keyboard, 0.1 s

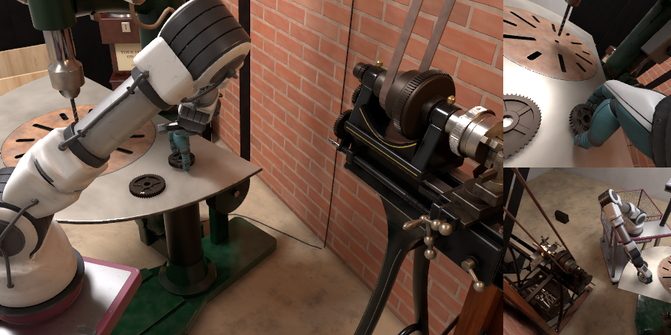R -177 710 1079, -1 100 2, -41 -2 91, 60, tips 15 9 124, 21 85 125, 4 85 125, -12 79 122. Camera 1568, 0 56 83, 100 0 0

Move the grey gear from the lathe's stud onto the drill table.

> f2 x15
